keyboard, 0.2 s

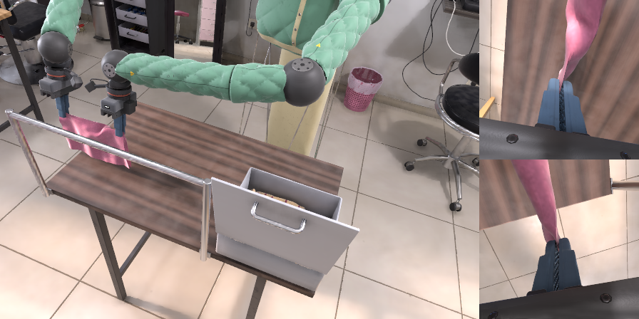R -494 714 901, -6 98 -19, -35 -20 -92, 3. L -300 714 830, -7 98 -18, 35 19 92, 3. Camera 1653, 7 69 72, 100 -10 0

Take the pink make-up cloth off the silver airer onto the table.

R> d1 f11 w3 z2 L> d1 f11 w5 z2
